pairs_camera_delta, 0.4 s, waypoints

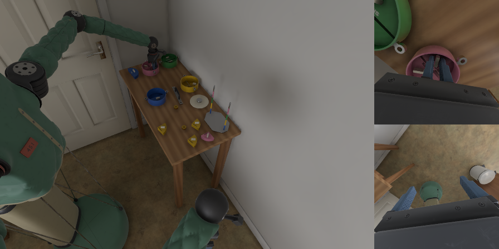R 61 345 756, -2 63 78, 6 78 -63, 110. L -250 -445 1749, -2 63 78, -29 74 -61, 15. Base. Camera 1129, 2 -63 -78

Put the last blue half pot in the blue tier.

R: position x=+0 y=+0 z=+0 | L: position x=+0 y=-2 z=-3 rotation rx=+0.1 ry=+0.0 rz=+0.1 grip=+11 | base forward=+0 left=+0 turn_left=+0.0
